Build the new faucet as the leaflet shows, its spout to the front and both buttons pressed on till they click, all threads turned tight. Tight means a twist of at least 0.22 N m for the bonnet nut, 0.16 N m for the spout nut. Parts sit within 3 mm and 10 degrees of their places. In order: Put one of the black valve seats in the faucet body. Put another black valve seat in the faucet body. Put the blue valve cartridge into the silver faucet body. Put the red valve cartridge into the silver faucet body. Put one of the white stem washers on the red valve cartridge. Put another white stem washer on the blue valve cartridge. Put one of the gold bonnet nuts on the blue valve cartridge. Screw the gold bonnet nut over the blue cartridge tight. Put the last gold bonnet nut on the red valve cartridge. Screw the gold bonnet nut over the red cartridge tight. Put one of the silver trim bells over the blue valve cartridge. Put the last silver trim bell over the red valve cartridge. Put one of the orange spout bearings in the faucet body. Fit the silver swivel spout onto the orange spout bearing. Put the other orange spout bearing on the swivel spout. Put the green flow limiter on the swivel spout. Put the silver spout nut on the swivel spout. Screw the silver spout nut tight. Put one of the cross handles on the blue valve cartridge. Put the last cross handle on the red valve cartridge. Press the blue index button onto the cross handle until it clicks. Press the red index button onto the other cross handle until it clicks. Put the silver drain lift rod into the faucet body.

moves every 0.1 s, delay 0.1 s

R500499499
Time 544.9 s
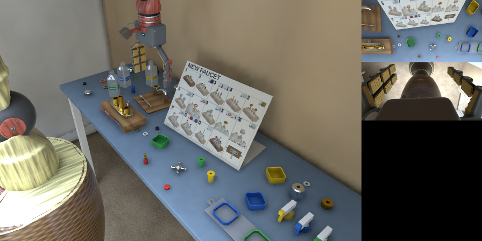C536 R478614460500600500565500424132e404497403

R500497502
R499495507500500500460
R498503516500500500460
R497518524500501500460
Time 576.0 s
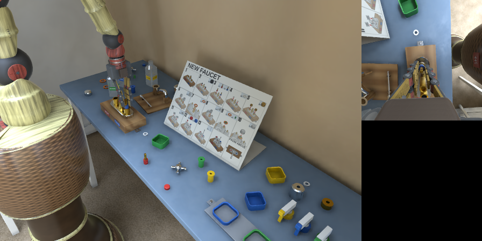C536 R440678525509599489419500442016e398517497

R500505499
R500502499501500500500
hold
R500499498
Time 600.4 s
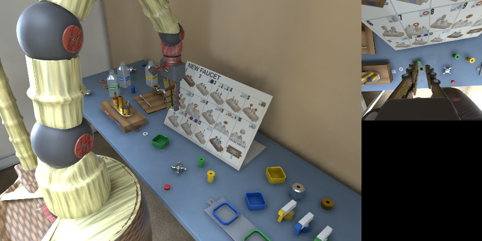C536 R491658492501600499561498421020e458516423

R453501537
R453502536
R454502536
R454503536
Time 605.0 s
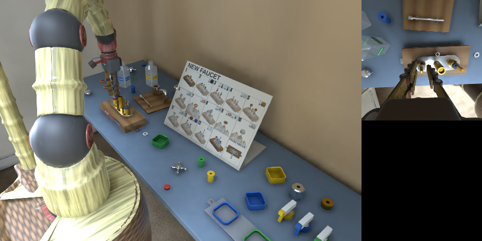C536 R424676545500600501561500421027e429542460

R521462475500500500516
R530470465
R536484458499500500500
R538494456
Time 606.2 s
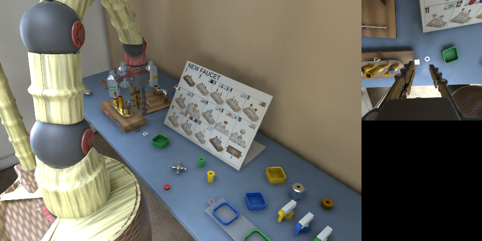C536 R459677505499600501561501421043e447526439

R505537493
R502527496
R501516498
R500509498
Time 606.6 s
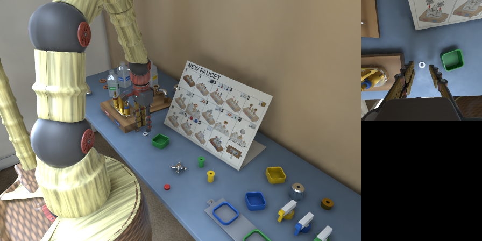C536 R461693502500600500562500421043e450535446

R499504498500500500500
R499501498
R500499499
hold
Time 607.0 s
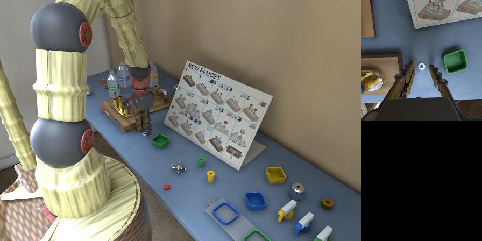C536 R461696502500600500562500421043e450537448

hold
R500502499500500500489
R500506499
R500509499
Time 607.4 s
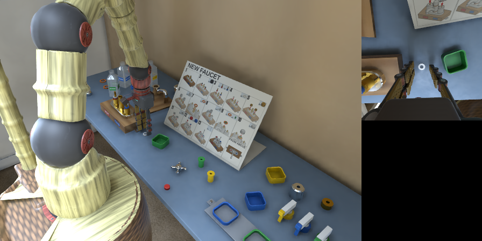C536 R461696502500600500562500421043e451537448

R500508499
hold
hold
R500500498500500500476
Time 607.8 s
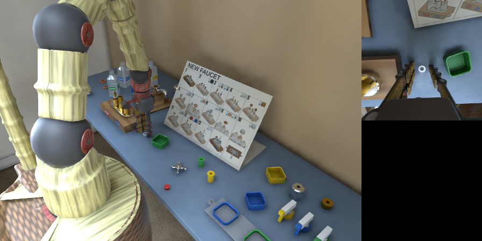C536 R461700502500600500562500421037e451539450

hold
hold
hold
hold
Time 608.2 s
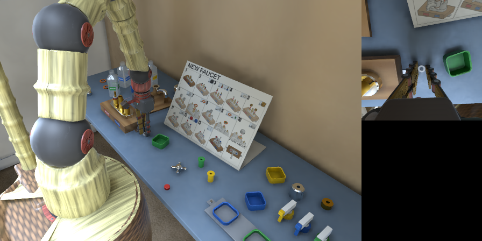C536 R461700502500600500562500421021e451540450

hold
hold
R500499499500500500490
R500494499
R499485499
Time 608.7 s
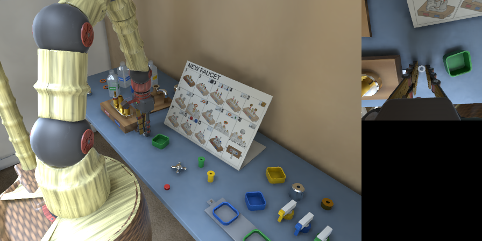C536 R461700502500600500562500421020e451540450

R497470501
R494457504
R489450510
R482450517
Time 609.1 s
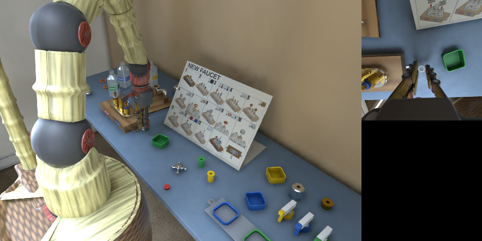C536 R460690503500600501562500421020e449533445

R475454525
R469461531500500500500
R467469533
R468477532
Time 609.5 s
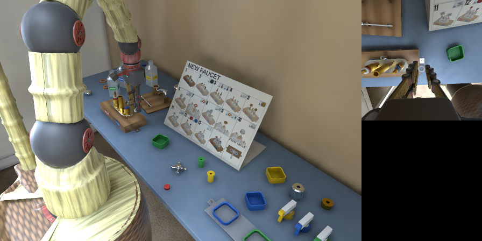C536 R451672512500600500562500421020e443526441

R474487526
R482499517
R489506509
R496507503
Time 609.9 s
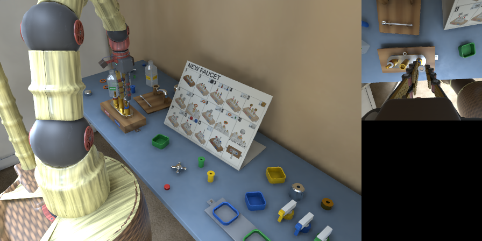C536 R440668524500600500562500421020e437528446

R499504500
R500501498
hold
hold
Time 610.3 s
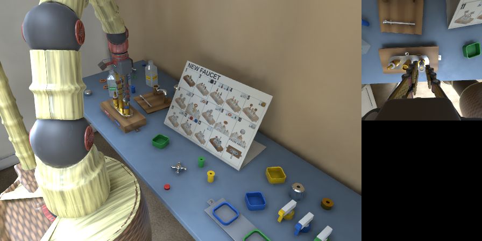C536 R439670525500600500562500421020e437529446

hold
R500500499
R500503499501500499500
R500505499
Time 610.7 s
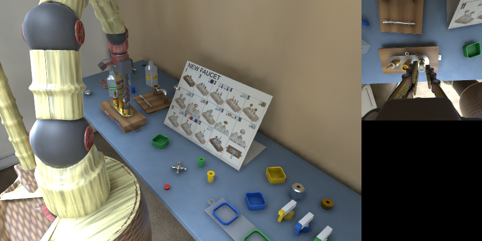C536 R439670525500600500562500421020e437529446

R500506498
R500508499
R500511499
R500512499
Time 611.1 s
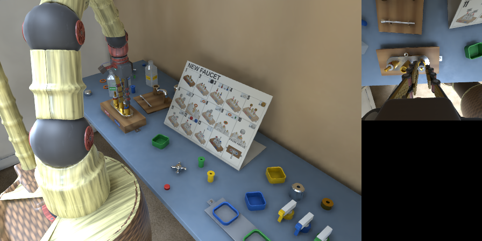C536 R439674525501600501562500421020e437531448

R500511498
R500506498
R500501498
hold
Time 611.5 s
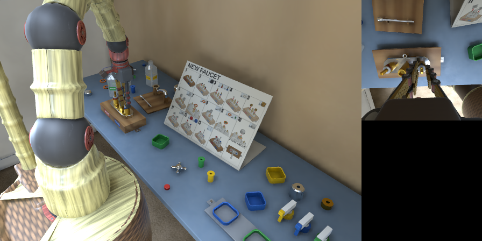C536 R439678525501600501562500421020e437533450

hold
hold
R500499499500500500510
R500498499500500500507
R500498498
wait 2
